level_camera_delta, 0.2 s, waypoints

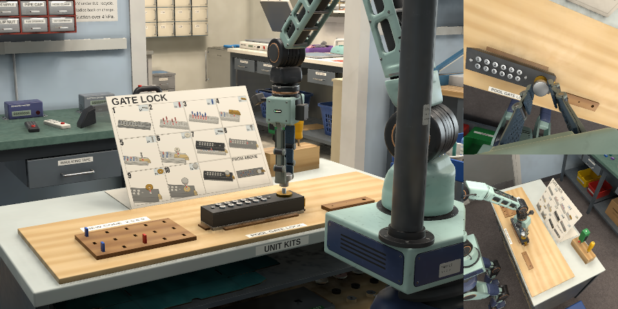R 124 404 1531, 0 100 -1, 43 1 90, 36. Base. Camera 1395, 0 23 97, 100 0 0

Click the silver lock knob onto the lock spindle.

R500501499500501500490 B500500500
